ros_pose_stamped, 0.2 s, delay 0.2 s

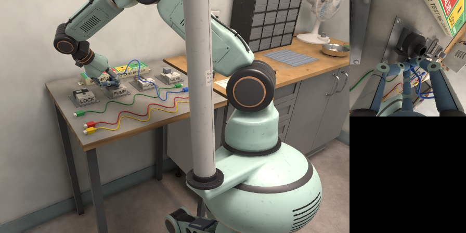R 475 183 858, 9 -62 -78, -9 -79 61, 5, tips 0 -3 141, 13 5 146, -14 5 146. Base. Camera -489 557 1317, 70 -49 -52, -56 -83 3
pose: {position: {x: 0.4750, y: 0.1831, z: 0.8579}, orientation: {x: 0.944, y: -0.027, z: 0.056, w: 0.324}}
gripper: {position: 0.0052}
thumb: {thumb_x: 0.0000, thumb_y: -0.0027, thumb_z: 0.1406}
index: {index_x: 0.0133, index_y: 0.0050, index_z: 0.1459}
middle: {middle_x: -0.0138, middle_y: 0.0055, middle_z: 0.1456}
base: {forward: 0.0000, left: 0.0000, turn_left: 0.000}

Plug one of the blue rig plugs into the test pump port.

pose: {position: {x: 0.4751, y: 0.1811, z: 0.8443}, orientation: {x: 0.945, y: -0.026, z: 0.052, w: 0.323}}
gripper: {position: 0.0125}
thumb: {thumb_x: 0.0000, thumb_y: 0.0064, thumb_z: 0.1343}
index: {index_x: -0.0168, index_y: -0.0099, index_z: 0.1248}
middle: {middle_x: 0.0151, middle_y: -0.0086, middle_z: 0.1256}
